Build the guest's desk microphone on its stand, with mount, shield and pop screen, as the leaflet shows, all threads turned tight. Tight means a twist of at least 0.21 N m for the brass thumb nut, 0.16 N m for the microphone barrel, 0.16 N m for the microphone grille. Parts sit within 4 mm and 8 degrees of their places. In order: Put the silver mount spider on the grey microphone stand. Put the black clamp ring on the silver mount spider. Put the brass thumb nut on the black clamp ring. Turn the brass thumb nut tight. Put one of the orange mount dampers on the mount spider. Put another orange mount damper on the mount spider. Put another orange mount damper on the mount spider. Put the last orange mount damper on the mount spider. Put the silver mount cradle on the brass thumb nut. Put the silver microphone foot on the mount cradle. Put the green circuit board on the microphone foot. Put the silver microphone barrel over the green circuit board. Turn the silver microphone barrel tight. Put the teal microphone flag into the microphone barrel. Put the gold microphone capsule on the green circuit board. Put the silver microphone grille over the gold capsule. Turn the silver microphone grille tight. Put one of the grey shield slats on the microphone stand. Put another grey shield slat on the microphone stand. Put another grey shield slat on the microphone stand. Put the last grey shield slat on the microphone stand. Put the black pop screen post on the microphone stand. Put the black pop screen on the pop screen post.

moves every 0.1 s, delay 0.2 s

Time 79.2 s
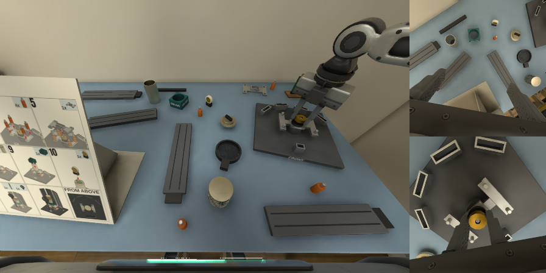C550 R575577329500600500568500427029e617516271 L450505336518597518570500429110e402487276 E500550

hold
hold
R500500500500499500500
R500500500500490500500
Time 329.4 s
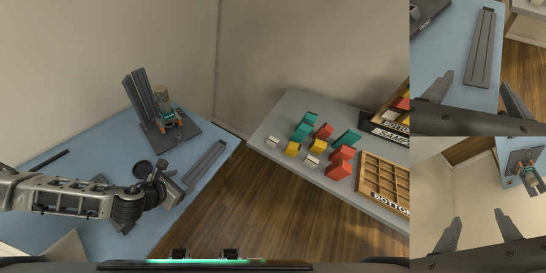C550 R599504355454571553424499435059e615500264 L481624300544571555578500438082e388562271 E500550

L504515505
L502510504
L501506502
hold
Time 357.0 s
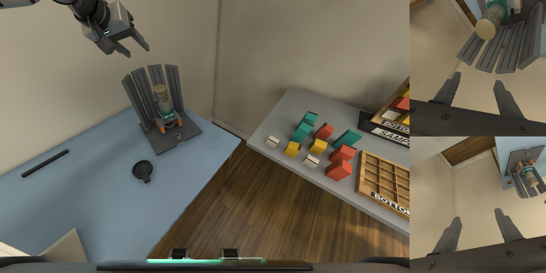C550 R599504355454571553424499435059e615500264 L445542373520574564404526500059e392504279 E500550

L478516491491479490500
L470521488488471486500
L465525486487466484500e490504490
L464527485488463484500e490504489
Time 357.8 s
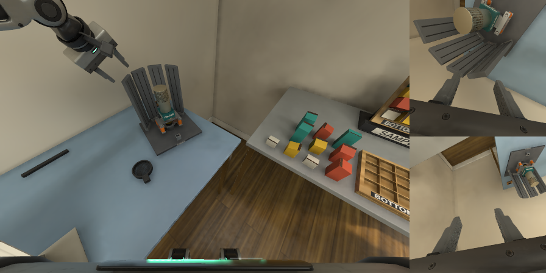C550 R599504355454571553424499435059e615500264 L424557364504585552443545431059e385508273 E500550

L464526484495459490500
L463526484496458491500
L463526484498457491500
L464526485499457493500
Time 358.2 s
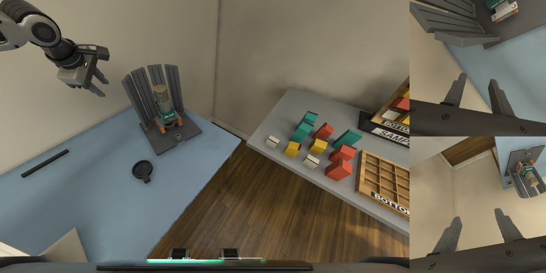C550 R599504355454571553424499435059e615500264 L408568357491590542502542409040e382512269 E500550

L463525485501457494500
L463525485502457496500
L463525484504458497500
L464525485506458498500
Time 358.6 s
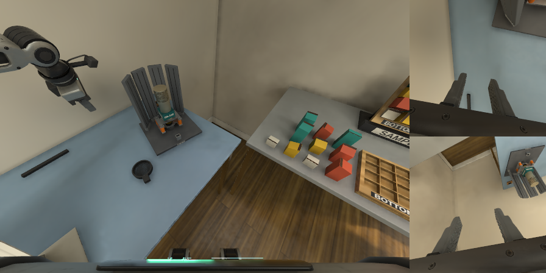C550 R599504355454571553424499435059e615500264 L392579350478593531561538430040e379517267 E500550

L464525484507457499500
L463524484508457501500
L463524484510458502500
L464524485511459503500
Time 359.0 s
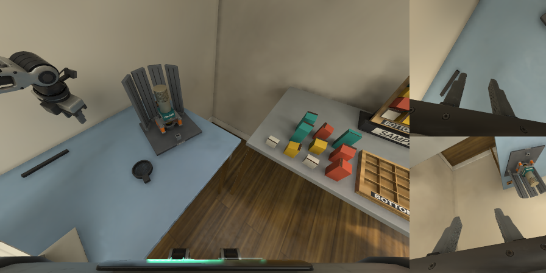C550 R599504355454571553424499435059e615500264 L376591343465592519591538484040e378521266 E500550

L464524485513459505500
L464523485514460506500
L464523484515461507500
L464524484517461508500
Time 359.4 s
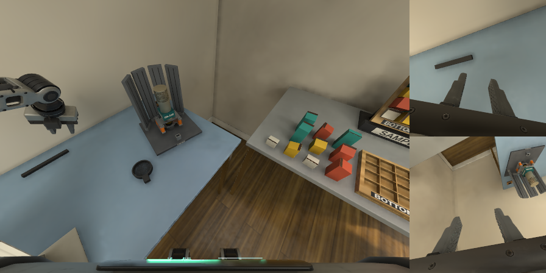C550 R599504355454571553424499435059e615500264 L360601337452587507579540547040e377526266 E500550

L464524485518462510500
L464523485519463511500
L466522486520465512500
L469520487519469512500
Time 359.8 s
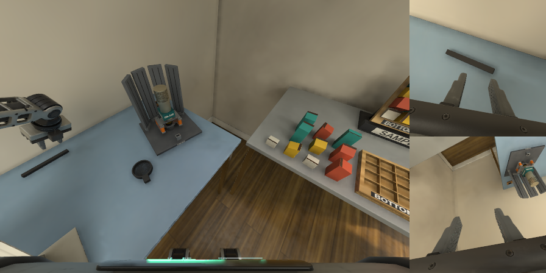C550 R599504355454571553424499435059e615500264 L344612330440580496533529590040e379533269 E500550

L477515490515477509500
L485509493510486506500
L493504497505493503500
hold
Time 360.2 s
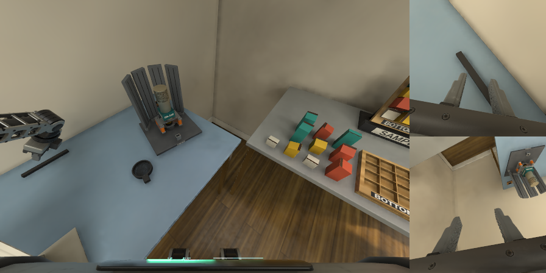C550 R599504355454571553424499435059e615500264 L331620324432572487486505599040e382541273 E500550

hold
L500500500
L499501500
L498505500
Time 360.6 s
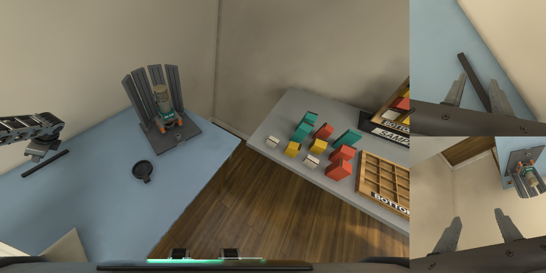C550 R599504355454571553424499435059e615500264 L329621323431571485479500598040e383542273 E500550

L497509500500501500500
L495516499
L492520499500501500500
L493520499
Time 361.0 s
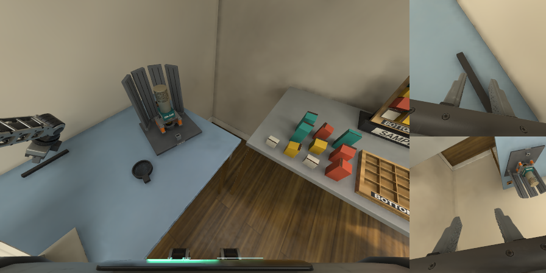C550 R599504355454571553424499435059e615500264 L328623323431571486480500598040e383544274 E500550

L494516499
L496510500
L498506500
L499503500
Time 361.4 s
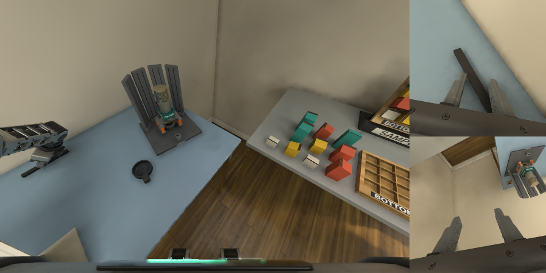C550 R599504355454571553424499435059e615500264 L325632323431571486481500598040e388551277 E500550

hold
hold
L500500500500500500468
hold
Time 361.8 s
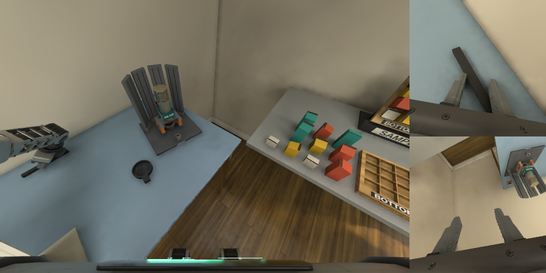C550 R599504355454571553424499435059e615500264 L324633323431571486481500598040e389553277 E500550

hold
hold
hold
hold
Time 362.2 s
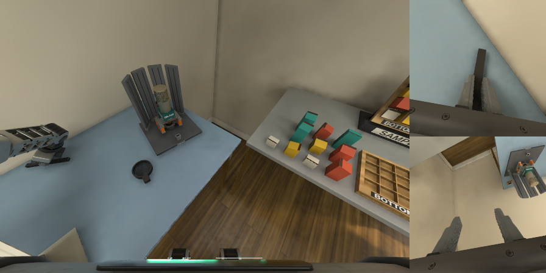C550 R599504355454571553424499435059e615500264 L324633323431571486481500598014e389553277 E500550

L500497500
L501492501500501500500
L503484501499503500500
L508479501496505499500
L518480503492512497500
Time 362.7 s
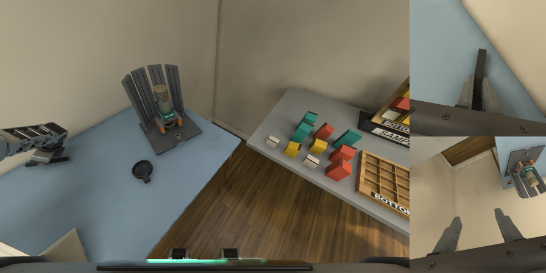C550 R599504355454571553424499435059e615500264 L324631323431571487482500598015e388551276 E500550

L528483506488519495500e487478490
L534486508484523495500e492480492
L538487508482526495500e494484494
L540488508482528496500e495486494
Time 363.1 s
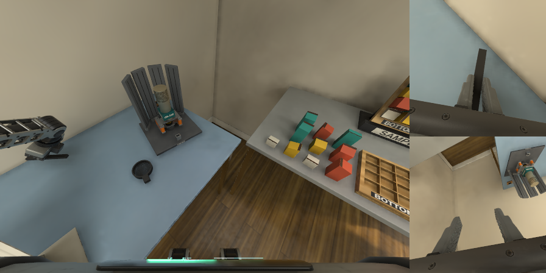C550 R599504355454571553424499435059e615500264 L332623324432572492500512599015e381541271 E500550

L541488509483528496500e497487497
L541489509483528497500e498491497
L540489509483529498500e499495499
L540489508483529499500e500496500
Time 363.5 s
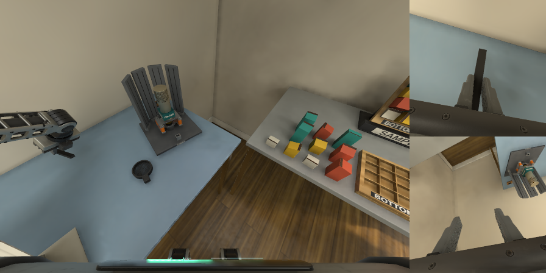C550 R599504355454571553424499435059e615500264 L349618328435576500540535584015e379535269 E500550

L541490505484529499500e500495501
L542492502484529500500e501493503
L542493499484529501500
L543493498485529502500
